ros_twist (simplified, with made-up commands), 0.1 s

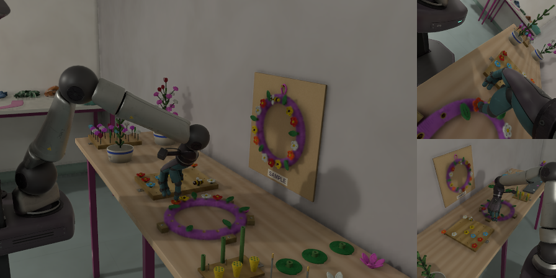R 430 -158 49, 1 -4 -100, -14 99 -4, 38, tips 15 20 124, 24 73 125, 7 73 125, -10 40 66, -21 39 59. Base. Camera -92 -1206 557, 51 82 -26, 85 -52 3

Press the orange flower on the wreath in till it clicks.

twist: {linear: {x: 0.001, y: 0.002, z: 0.044}, angular: {x: 0.00, y: 0.00, z: 0.00}}
gripper: {position: 0.034}
thumb: {thumb_x: 0.000, thumb_y: 0.000, thumb_z: 0.000}
index: {index_x: 0.000, index_y: 0.000, index_z: 0.000}
middle: {middle_x: 0.000, middle_y: 0.000, middle_z: 0.000}
ring: {ring_x: 0.000, ring_y: 0.000, ring_z: 0.000}
little: {little_x: 0.000, little_y: 0.000, little_z: 0.000}
cmd_vel: {linear: {x: 0.000, y: 0.000}, angular: {z: 0.00}}
